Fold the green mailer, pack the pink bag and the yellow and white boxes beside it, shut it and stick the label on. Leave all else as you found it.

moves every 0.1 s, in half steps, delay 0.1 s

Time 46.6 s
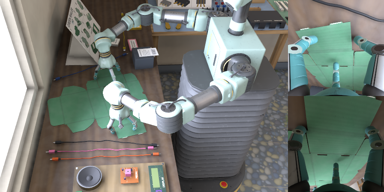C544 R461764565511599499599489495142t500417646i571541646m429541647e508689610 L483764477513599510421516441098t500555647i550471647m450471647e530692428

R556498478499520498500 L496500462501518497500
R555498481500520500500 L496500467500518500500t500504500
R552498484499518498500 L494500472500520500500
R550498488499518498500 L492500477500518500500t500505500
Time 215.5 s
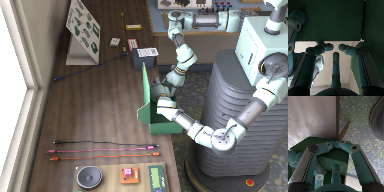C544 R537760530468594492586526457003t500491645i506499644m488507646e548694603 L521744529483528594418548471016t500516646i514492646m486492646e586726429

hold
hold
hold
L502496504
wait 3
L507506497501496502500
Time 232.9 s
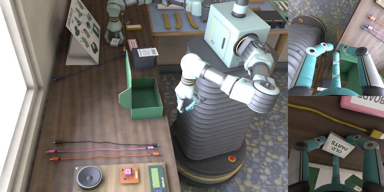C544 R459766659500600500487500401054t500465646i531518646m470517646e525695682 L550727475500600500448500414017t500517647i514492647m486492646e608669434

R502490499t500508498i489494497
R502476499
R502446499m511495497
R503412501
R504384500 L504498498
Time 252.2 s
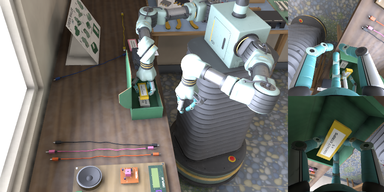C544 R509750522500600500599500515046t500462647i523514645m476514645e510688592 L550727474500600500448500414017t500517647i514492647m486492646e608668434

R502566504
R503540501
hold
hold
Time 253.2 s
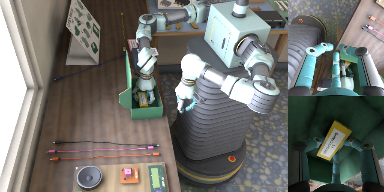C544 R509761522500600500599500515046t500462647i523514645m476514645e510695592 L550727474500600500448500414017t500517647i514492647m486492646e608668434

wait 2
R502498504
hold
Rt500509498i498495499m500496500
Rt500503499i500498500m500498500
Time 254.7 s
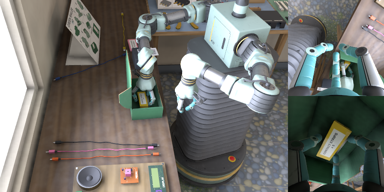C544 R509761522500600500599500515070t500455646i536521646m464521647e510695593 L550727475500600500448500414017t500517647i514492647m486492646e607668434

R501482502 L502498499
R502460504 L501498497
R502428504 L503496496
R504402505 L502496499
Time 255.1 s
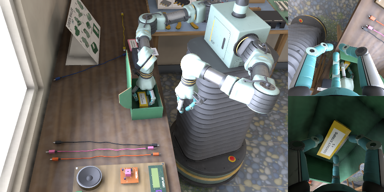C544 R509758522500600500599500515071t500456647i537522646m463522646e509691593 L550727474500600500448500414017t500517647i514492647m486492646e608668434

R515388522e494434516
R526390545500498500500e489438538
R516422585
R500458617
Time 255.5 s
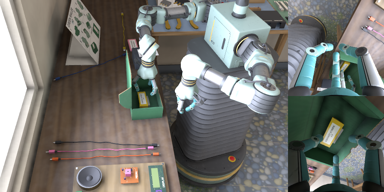C544 R511740526500600500599500515071t500456647i537522646m463522646e508681599 L550727474500600500448500414017t500517647i514492647m486492646e608669434

R482488641
R475500649499498498500
R475504649
R475504649
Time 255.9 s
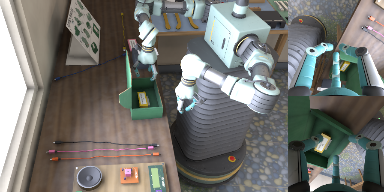C544 R508738549500600499599500516071t500456647i537522646m463522646e504680623 L550727474500600500448500414017t500517647i514492647m486492646e608669434

R476504648502498499500
R475504649
R475504651502498499500
R475504651502498499500
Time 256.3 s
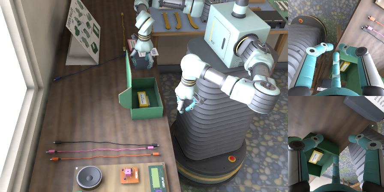C544 R504739574500600499599500517071t500456647i537522646m463522646e507680648 L550727474500600500448500414017t500517647i514492647m486492646e608669434

R475504649
R475504649500498500500
R475504649500498500500
R475504649
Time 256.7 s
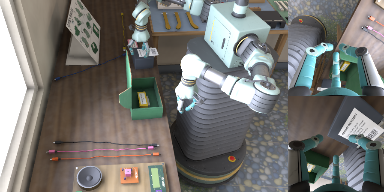C544 R499740599500600499598500518071t500456647i537522646m463522646e517680671 L550727474500600500448500414017t500517647i514492647m486492646e608669434

R476504648503498501500
R475504646
R475504646500498500500
R474502647500498500500
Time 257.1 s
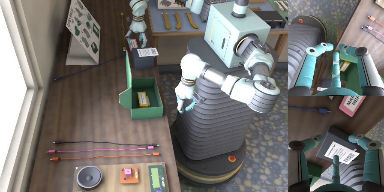C544 R495741624500600500598500519071t500456647i537522646m463522646e531682688 L550727474500600500448500414017t500517647i514492647m486492646e608669434

R475504649
R476504643
R485502604501498502500
R493498556
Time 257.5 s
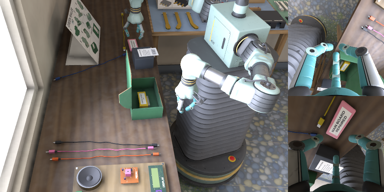C544 R491742649500600499598500520071t500456647i537522646m463522646e543684699 L550727474500600500448500414017t500517647i514492647m486492646e608669434

hold
hold
R501498497502500499500
hold
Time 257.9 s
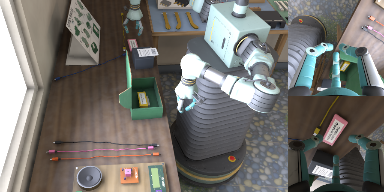C544 R490742653500600499598500521071t500456647i537522646m463522646e544684700 L550727474500600500448500414017t500517647i514492647m486492646e608669434

hold
hold
hold
R503496496 L503498496
hold
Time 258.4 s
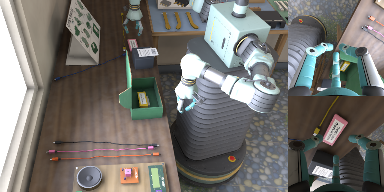C544 R490742653500600500598500521071t500456647i537522646m463522646e544684699 L550727474500600500448500415017t500517647i514492647m486492646e608669434

hold
L504498498
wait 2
Rt500493500i507504500m493504500
Rt500488500i511506500m489506500
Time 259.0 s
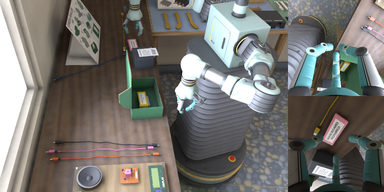C544 R490742653500600500598500521071t500456647i537522646m462522646e544684699 L550727474500600500448500414017t500517647i514492647m486492646e608669434

R502498499t500489500
hold
hold
hold
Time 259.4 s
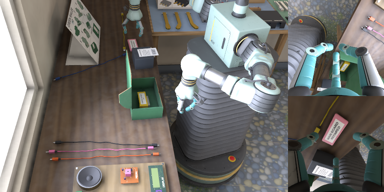C544 R490742653500600500598500521095t500444647i548528646m452528646e543684699 L550727474500600500448500414017t500517647i514492647m486492646e608669434

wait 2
R504516500
R507552497500502500500
R509588496500504500500
R509606496
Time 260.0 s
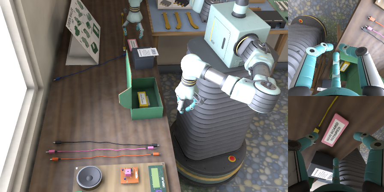C544 R491749653501600500598499520095t500444647i548528646m452528646e543686699 L550727474500600500448500414017t500517647i514492647m486492646e608669434

R507600497
R506578499
R504552500
hold
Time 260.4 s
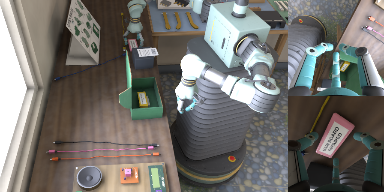C544 R491764652501600500598499519095t500444647i548528646m452528646e542690698 L550727474500600500448500414017t500517647i514492647m486492646e608669434

R502508499
hold
R502498499500502500500
hold
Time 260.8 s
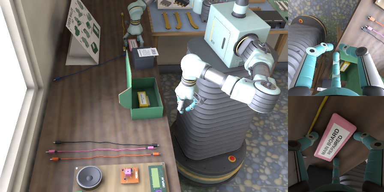C544 R491766652500600500598500519095t500444647i548528646m452528646e542690698 L550727474500600500448500414017t500517647i514492647m486492646e608669434

hold
Rt500504500i497498500m503498500
Rt500505500i495497500m505497500
hold
Rt500503499i495497500m505497500
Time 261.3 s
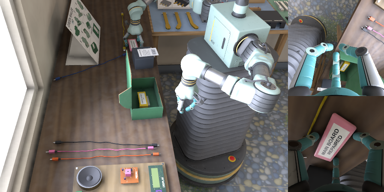C544 R491766652501600500598499518088t500448647i545526646m455526646e542690698 L550727474500600500448500414017t500517647i514492647m486492646e608669434

Rt500504499i495497500m505497500
Rt500504500
Rt500505500i496498500m504498500
Rt500505500i496498500m504498500
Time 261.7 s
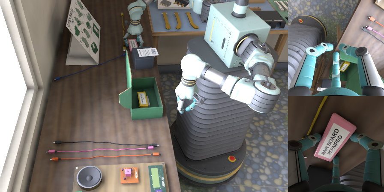C544 R491766652501600500598499518078t500452646i540523646m460523646e542690698 L550727474500600500448500414017t500517647i514492647m486492646e608669434

Rt500499500i496498500m504497500
Rt500499500i501500500m504497500
Rt500501500i500499500m500499500
Rt500506500i496497500m503498500
Rt500510499i491494499m507496499
Rt500511499i488493498m510494498
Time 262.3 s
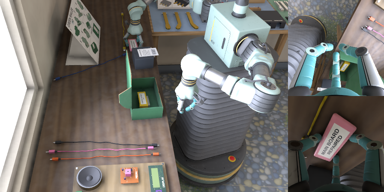C544 R491766652501600500598499518072t500454647i538522647m463522647e542690698 L550727474500600500448500414017t500517647i514492647m486492646e608669434

R502496499i491493498m509493498
R502484499t500513498i492492498m509492498
R502468499i494492498m506492498
R500432500t500511498i492493498m507493498
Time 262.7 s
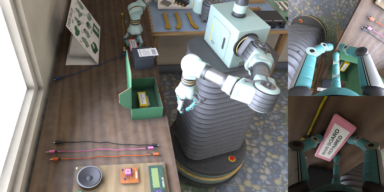C544 R491765652501600500598499519063t500456647i531520646m469520646e542690698 L550727474500600500448500414017t500517647i514492647m486492646e608669434

R501400502
R503376501e505464502
R504372500i495494498e502462499
R504402498
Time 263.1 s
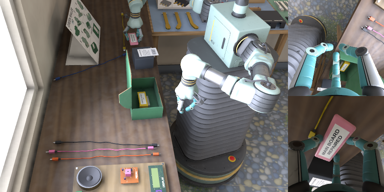C544 R491749652500600500598500518059t500457647i529519646m471519646e544685699 L550727474500600500448500414017t500517647i514492647m486492646e608668434

hold
R502480499
hold
Ri497494499
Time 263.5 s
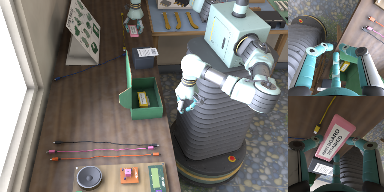C544 R491740652501600500598499518059t500457647i528519645m471519646e544683699 L550727474500600500448500414017t500517647i514492647m486492646e608669434

hold
R506498475
R514498425i495495498
R519498376
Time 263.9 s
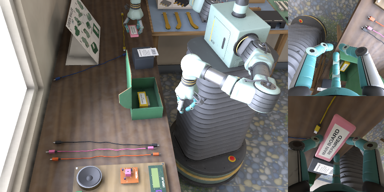C544 R492740648501600500598499518059t500457647i529519645m471519646e542683698 L550727474500600500448500414017t500517647i514492647m486492646e608669434

R524496348
R528496337
R528496337
R528496339498502501500i497494499e411492389
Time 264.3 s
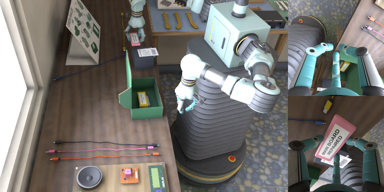C544 R495740622501600500598499518058t500457646i528520645m471519646e527681685 L550727474500600500448500414017t500517647i514492647m486492646e608669434

R528496339
R528496339
R528498339
R526496338500502500500
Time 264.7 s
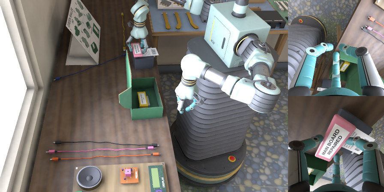C544 R499739594500600500598500518058t500457647i528519645m471519646e513680663 L550727474500600500448500414017t500517647i514492647m486492646e608668434

R527496340
R527496340
R527496340
R527496340
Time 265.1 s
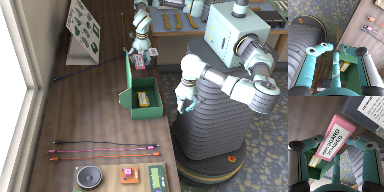C544 R503739567500600501599499517058t500457647i528519645m471519646e505681637 L550727474500600500448500414017t500517647i514492647m486492646e608668434

R527498340
R528498341498502501500
R528498341
R525508356
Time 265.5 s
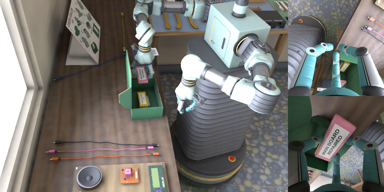C544 R507739539500600501599499516058t500457647i528519645m471519646e505681609 L550727473500600500448500414017t500517647i514492647m486492646e608668434

R520530387
R513556428
R506580466
R504582489
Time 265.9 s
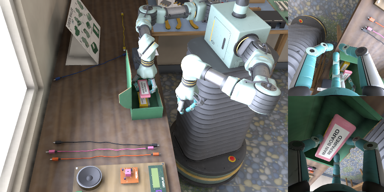C544 R510747523500600501599500516058t500457647i528519645m471519646e509686594 L550727473500600500448500414017t500517647i514492647m486492646e608668434

R502568499
R501542502
R501520502
hold
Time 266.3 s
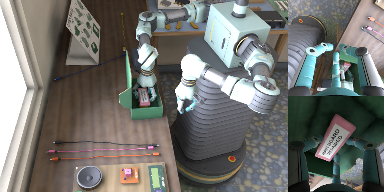C544 R509757523500600500599500516058t500457647i528519645m471519646e509692593 L550727474500600500448500414017t500517647i514492647m486492646e608668434

hold
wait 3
R502496504
R503496505i497493499
hold
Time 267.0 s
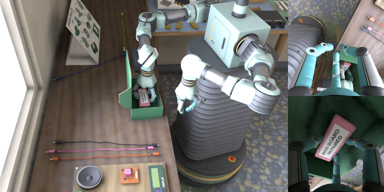C544 R509757523500600500599500516058t500457647i528519645m471519646e509692593 L550727473500600500448500414017t500517647i514492647m486492646e608668434

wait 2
Rt500508499i497495499m503495499
Rt500503500i499498500m501498500
Rt500499500i501500500m499500500
Rt500498500i502501500m498501500
Rt500498500i503502500m497502500
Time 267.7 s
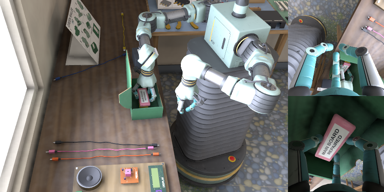C544 R510757523500600500599500516061t500455647i529520646m471520646e509692593 L550727473500600500448500414017t500517647i514492647m486492646e608668434

Rt500497500i504502500m496502500
Rt500490499i515507500m485507500
Rt500489500i514506501m486506501
Rt500495500m489504501
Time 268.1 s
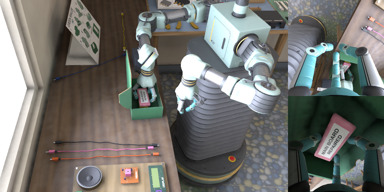C544 R510757523500600500599500516079t500447646i538524646m462524646e509692593 L550727473500600500448500414017t500517647i514492647m486492646e608668434

Rt500502500i505501500
Ri502500500m498500500
R501486502
R502470504
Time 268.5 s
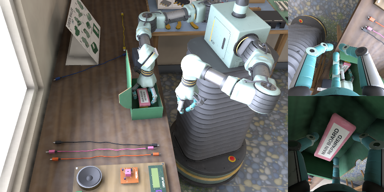C544 R510757523500600500599500516090t500447646i545526646m455527647e509692593 L550727473500600500448500414017t500517647i514492647m486492646e608668434

R504442503
R505416506
R511398528
R515392557
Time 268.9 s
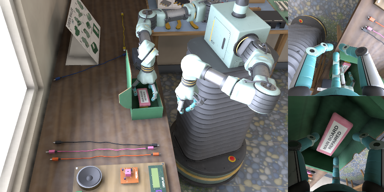C544 R510747523500600500599500516090t500447646i546527647m454527647e509684595 L550727473500600500448500414017t500517647i514492647m486492646e608668434

R501410597500502500500
R480434628e476468619
R462456650
R456466655499502498500
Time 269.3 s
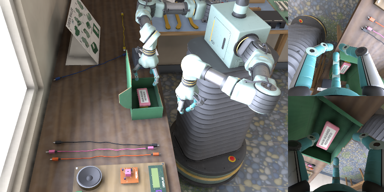C544 R509733539500600500599501515090t500447646i546527647m454527647e505677613 L550727473500600500448500414017t500517647i514492647m486492646e608669434

R454466656
R456466655502504499500
R454466656
R454468656
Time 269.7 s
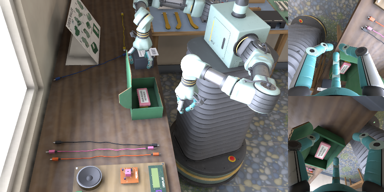C544 R501728566500600499599500514090t500447646i546527647m454527647e506673639 L550727474500600500448500414017t500517647i514492647m486492646e608669434

R451480655500502500500
R448494654500502500500
R444520650
R440544641502502499500
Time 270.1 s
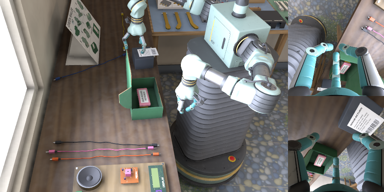C544 R493725592500600499599500513090t500447646i546526647m454527647e514672662 L550727474500600500448500414017t500517647i514492647m486492646e608669434

R439570630
R438586622501504502500
R440596616
R442596611
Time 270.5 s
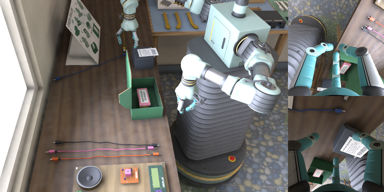C544 R482737614501600499599499511090t500447646i546526647m454527647e520680675 L550727474500600500448500414017t500517647i514492647m486492646e608669434

R458568581
R479536545
hold
hold
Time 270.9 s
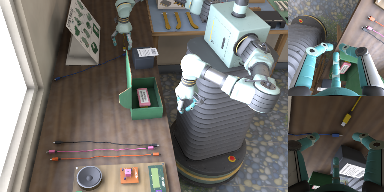C544 R476749627500600499599500510090t500447646i546526647m454527647e523684679 L550727474500600500448500414017t500517647i514492647m486492646e608669434

R502496499
hold
R502500499500502500500t500508500i493496500m506496500
R502508499t500512500i490494500m510494500
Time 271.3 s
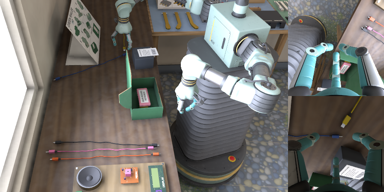C544 R475749627500600500599500510087t500449647i544526647m455526647e523684679 L550727474500600500448500414017t500517647i514492647m486492646e608669434

R502514499t500512500i490494500m510494500
R502518499500502500500t500512500i490494500m510494500
R502518499500504500500t500512500i490494500m510494500
R502520499t500512500i490494500m511494500
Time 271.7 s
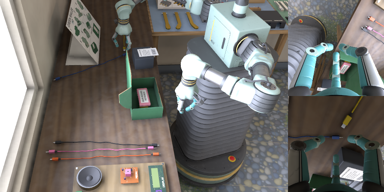C544 R475752626500600500600500509056t500465647i532518647m468519647e522686679 L550727474500600500448500414017t500517647i514492647m486492646e608669434

R502518499500504500500t500507500i490494500m510494500
R502520499t500506499i492495498m508495498
R502522499t500502500i498499500m502499500
R500530500500502500500t500504499i495497498m505497498
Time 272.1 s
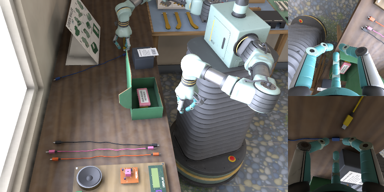C544 R475756626500600500600500507036t500474646i522513646m478513646e522687679 L550727474500600500448500414017t500517647i514492647m486492646e608669434

R500538500t500512496i485492494m515491494
R503542501t500502499i497499499m503498499
R503540501t500497501i504502502m496502502
R503534501t500494503
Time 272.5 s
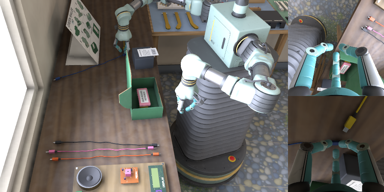C544 R475763626501600500600500506025t500478645i517510644m483510644e522691678 L550727474500600500448500414017t500517647i514492647m486492646e608669434

R502524499
hold
hold
hold
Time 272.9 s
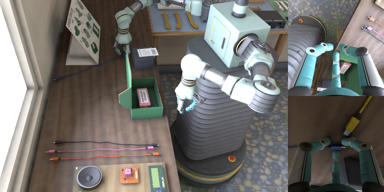C544 R475766626500600500600500506033t500475647i521512646m479512646e522692678 L550727474500600500448500414017t500517647i514492647m486492646e608669434

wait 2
Rt500505500i497498500m504498500
hold
Rt500506500i496498500m504498500
Rt500505500i496498500m504498500
Rt500505500i496498500m504498500
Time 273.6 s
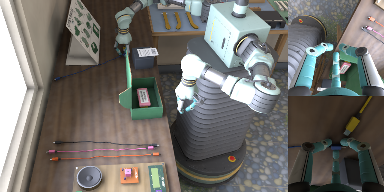C544 R475766626500600500600500506024t500481647i518510646m482510646e522692678 L550727474500600500448500414017t500517647i514492647m486492646e608669434

Rt500505500i496498500m504498500
Rt500505500i496498500m504497500
Rt500501500i496498500m500499500
Rt500503498i497499498m504497498
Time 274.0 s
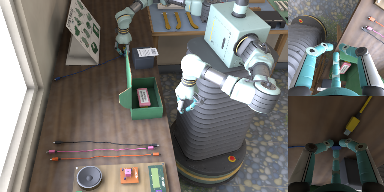C544 R475766626500600500600500507017t500485647i515508647m485509647e522692678 L550727474500600500448500414017t500517647i514492647m486492646e608669434

Rt500506496i494497496m508495495
Rt500510495i491495494m512493493
Ri492496496
Rt500507497i493498497m511492494
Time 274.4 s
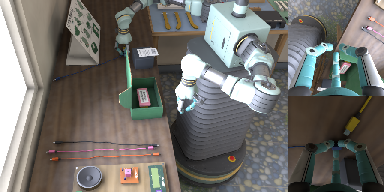C544 R475766626500600500600500506012t500488645i512505644m486509646e522693678 L550727474500600500448500414017t500517647i514492647m486492646e608669434

Ri494501498m510492494
hold
Ri494502498
hold
